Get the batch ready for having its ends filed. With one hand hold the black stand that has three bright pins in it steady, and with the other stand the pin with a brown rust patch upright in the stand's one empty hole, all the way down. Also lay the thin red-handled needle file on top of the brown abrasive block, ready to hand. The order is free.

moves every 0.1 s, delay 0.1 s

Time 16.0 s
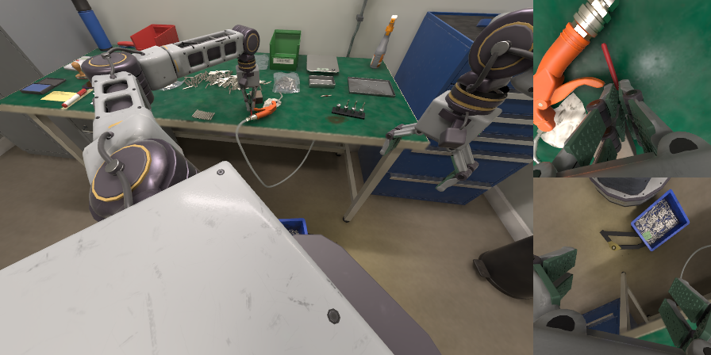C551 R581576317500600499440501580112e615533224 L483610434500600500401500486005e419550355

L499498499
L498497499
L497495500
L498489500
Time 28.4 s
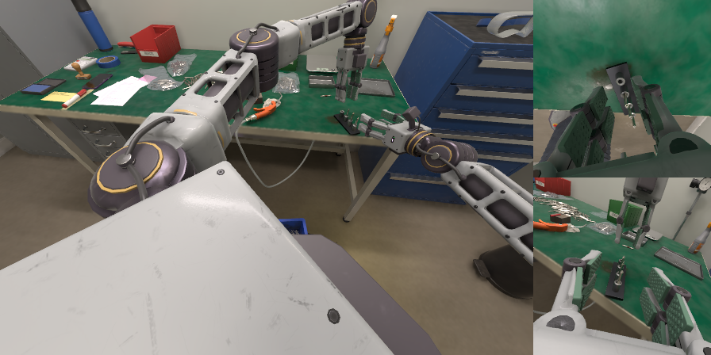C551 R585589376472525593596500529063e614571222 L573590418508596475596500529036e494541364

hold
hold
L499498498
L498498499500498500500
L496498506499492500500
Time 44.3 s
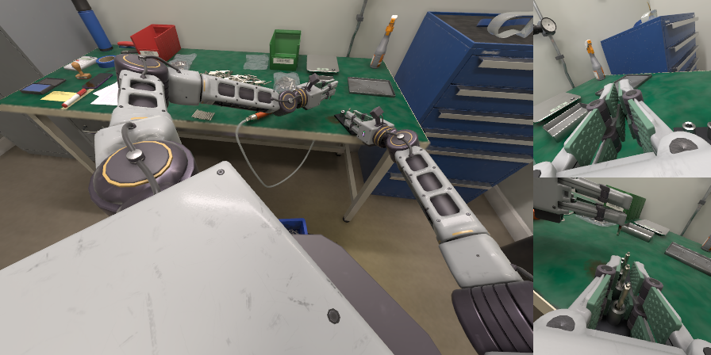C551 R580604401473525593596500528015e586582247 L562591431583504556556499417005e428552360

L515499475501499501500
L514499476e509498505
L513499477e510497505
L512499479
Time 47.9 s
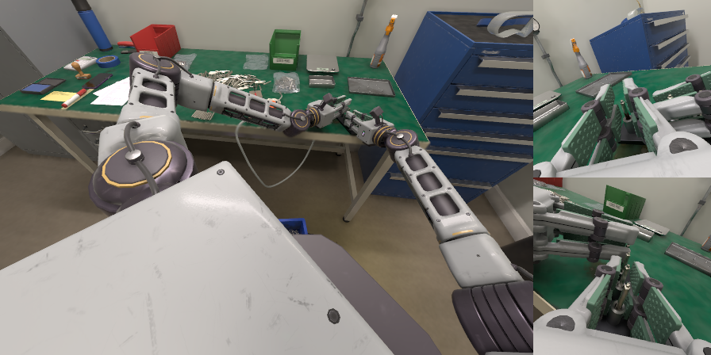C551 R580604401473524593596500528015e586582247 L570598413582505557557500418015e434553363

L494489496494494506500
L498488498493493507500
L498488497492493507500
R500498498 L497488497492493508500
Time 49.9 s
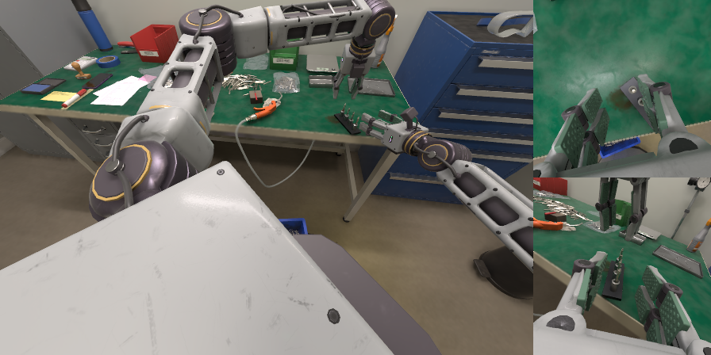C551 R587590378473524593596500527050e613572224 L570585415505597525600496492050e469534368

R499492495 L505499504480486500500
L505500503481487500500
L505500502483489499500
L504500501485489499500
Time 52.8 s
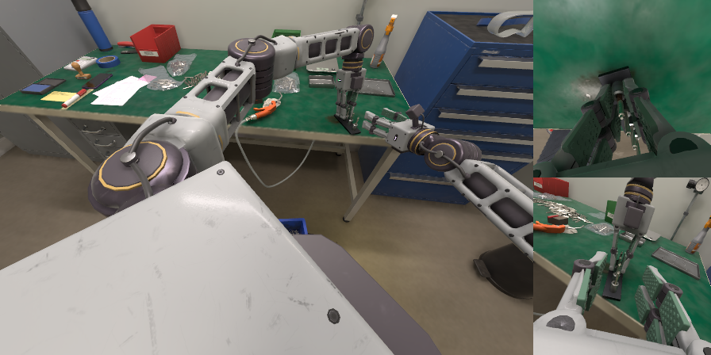C551 R587588376473524593596500528050e615570222 L575606413507597475596501529015e491546365

L499494502500495499500
L500490505500488499500
L500489507500482499500
L499492508500478499500
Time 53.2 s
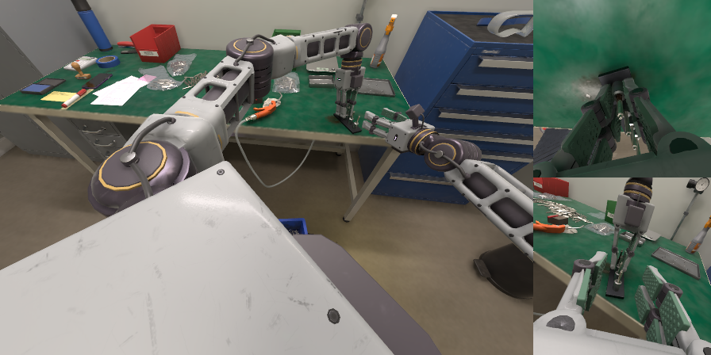C551 R587588376473524593596500528050e614570222 L575605414509597476593500537015e490546365

L498494509500476499500
L499495509499476499500e499498501
L500496509499476500500
L500496509500477500500
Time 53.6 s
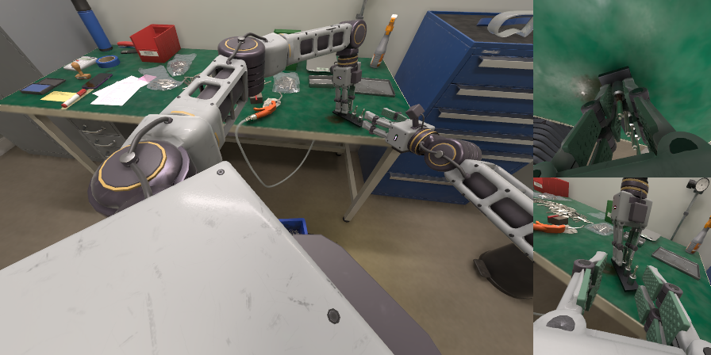C551 R587588376473524593596500528050e615570222 L575604419518597481574500567015e486545366

L499497509500477499500
L498496509500478499500
L499497507500483499500
L500498505500488499500
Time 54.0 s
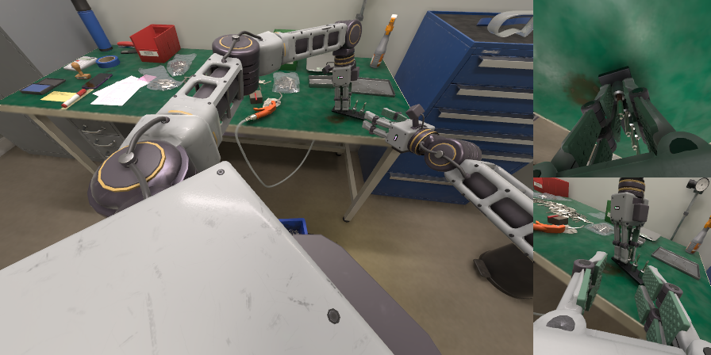C551 R587588376473524593596500528050e615570222 L575604424523597489546500589015e482545367

L499499502500493500500
hold
hold
hold
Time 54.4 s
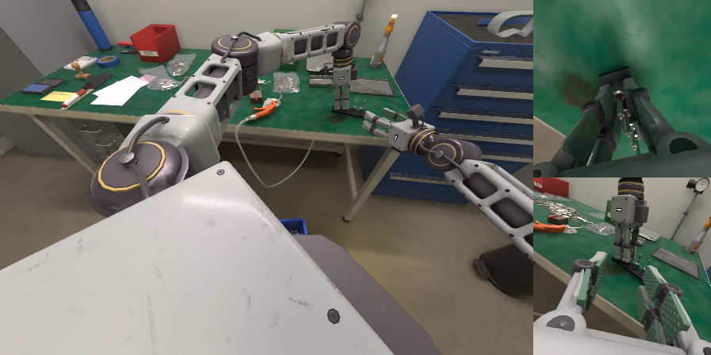C551 R587588376473524593596500528050e615570222 L575605426524597492535499594015e482545367

L500496498499500499500
hold
L500498498
L499500498500500499500
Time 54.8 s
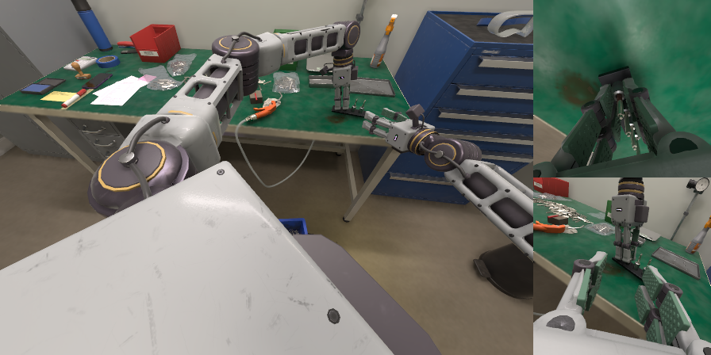C551 R587588376473524593596500528050e615570222 L575605426524597491535500594015e482545367

L499501498
L499501499
L500500499
L499496498
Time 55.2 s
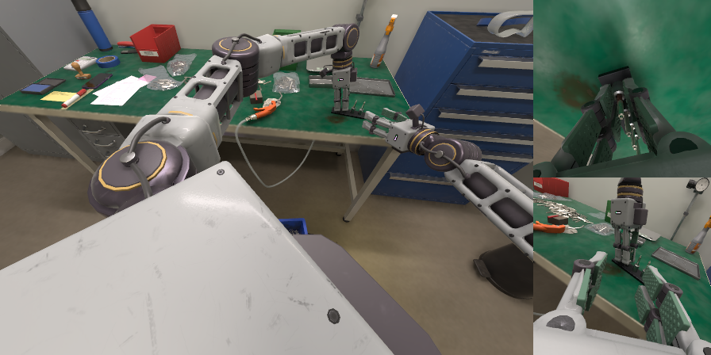C551 R587588376473524593596500528050e615570222 L575606426525596491535500594016e482546367

hold
hold
hold
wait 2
L500498499500500500520
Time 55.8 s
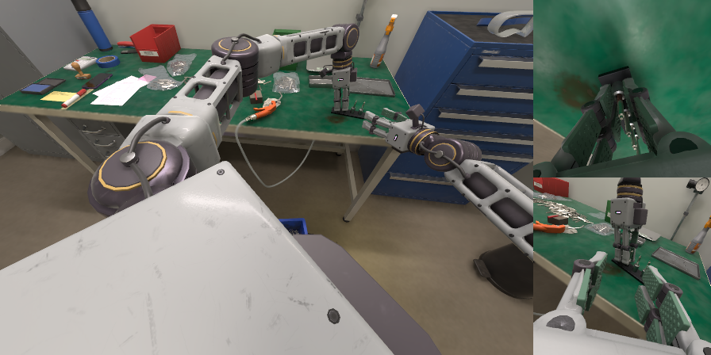C551 R587588376473524593596500528050e615570222 L575606425525596491535500594015e482546367

hold
hold
L499498498
L499496498
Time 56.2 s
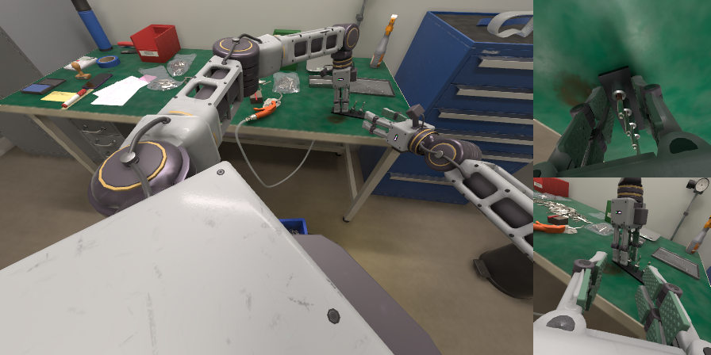C551 R587588376473524593596500528050e615570222 L575606426525596491535500594036e483546367

L497488499
L494479500
L492470501
L490465500
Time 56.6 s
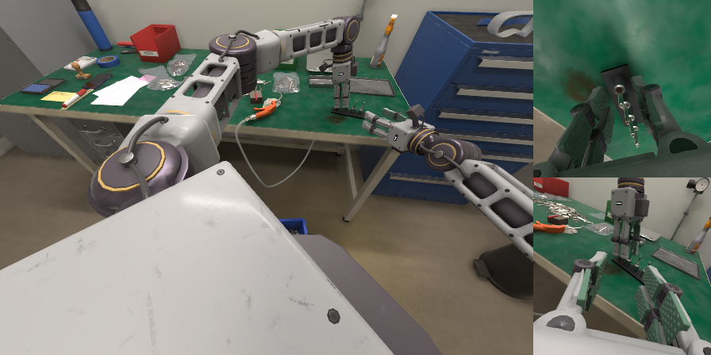C551 R587588376473524593596500528050e615570222 L574600426525596491535500594036e481545367

L488462498
L485463494
L481468488e481488501
L482477484
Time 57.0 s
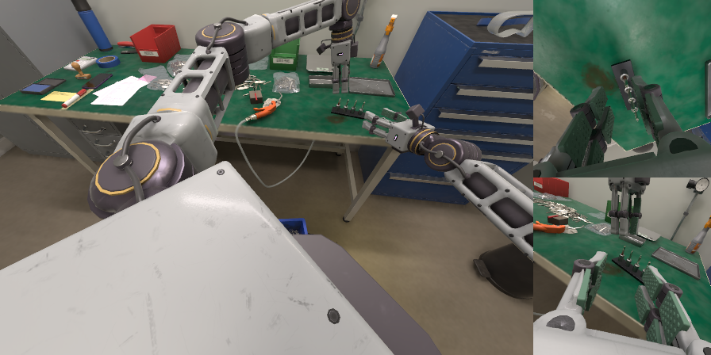C551 R587588376473524593596500528050e615570222 L568585425525596491535500594036e476540368

L489488490
L497496496
hold
hold
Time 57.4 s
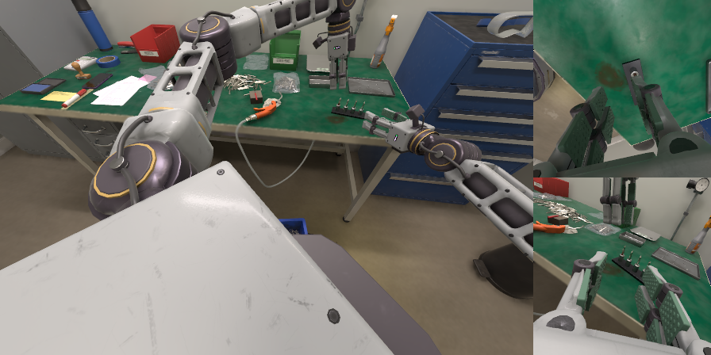C551 R587588376473524593596500528050e615570222 L564581422525596491535500594036e469538368

hold
hold
hold
hold
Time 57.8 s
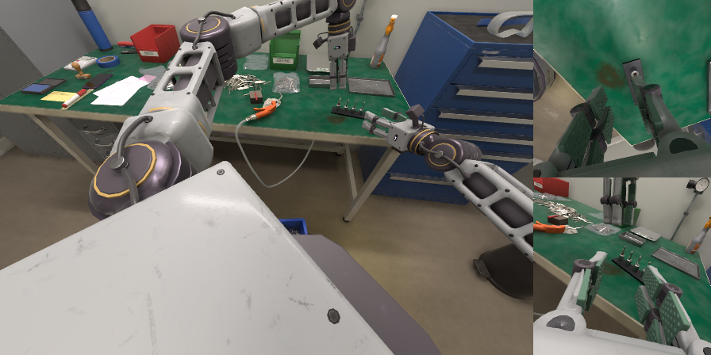C551 R587588376473524593596500528050e615570222 L564581422525596491535500594036e469538368

hold
hold
hold
hold
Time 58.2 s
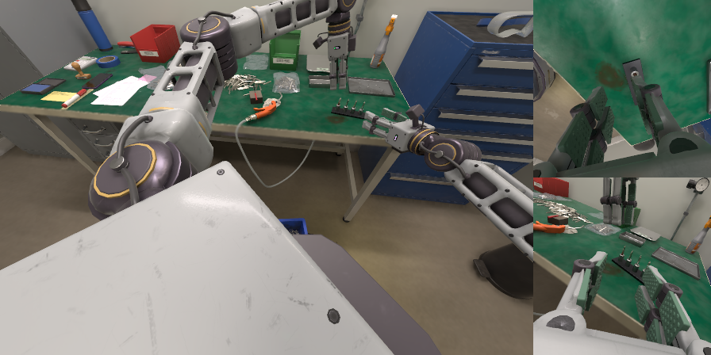C551 R587588376473524593596500528050e615570222 L564581422525596491535500594036e469538368

done
